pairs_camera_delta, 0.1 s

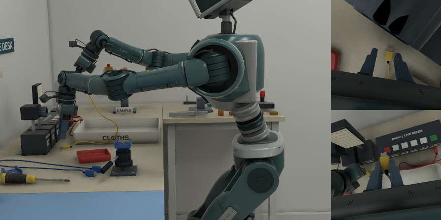R -373 -106 1878, -56 82 13, 1 -15 99, 16. L -384 91 1763, -14 98 13, -35 -17 92, 36. Base. Camera 466, -2 -98 -18

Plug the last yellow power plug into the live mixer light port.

R: position x=+0 y=+0 z=+0 grip=-16 | L: position x=-3 y=+12 z=+9 rotation rx=-0.1 ry=-2.9 rz=-0.5 | base forward=+0 left=+0 turn_left=+0.0
